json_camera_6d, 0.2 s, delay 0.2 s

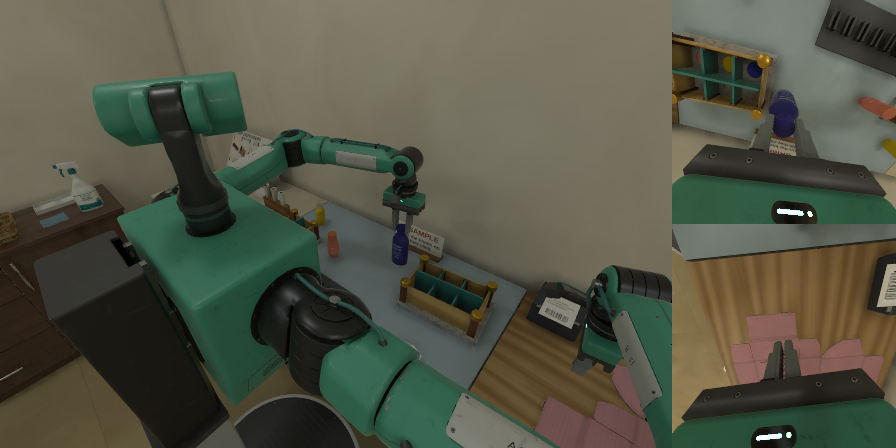R 477 277 597, 6 82 57, 62 -47 62, 4. L 198 11 919, 6 82 57, -80 -30 52, 29. Base. Camera 772, -6 -82 -56
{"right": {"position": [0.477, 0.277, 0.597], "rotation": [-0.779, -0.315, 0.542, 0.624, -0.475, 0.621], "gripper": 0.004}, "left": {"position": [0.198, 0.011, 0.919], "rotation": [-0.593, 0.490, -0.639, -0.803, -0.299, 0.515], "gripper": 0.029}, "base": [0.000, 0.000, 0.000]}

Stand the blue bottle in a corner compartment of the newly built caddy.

{"right": {"position": [0.477, 0.276, 0.597], "rotation": [-0.779, -0.315, 0.541, 0.624, -0.474, 0.622], "gripper": 0.007}, "left": {"position": [0.235, 0.036, 0.848], "rotation": [-0.593, 0.491, -0.638, -0.803, -0.296, 0.517], "gripper": 0.000}, "base": [0.000, 0.000, 0.000]}
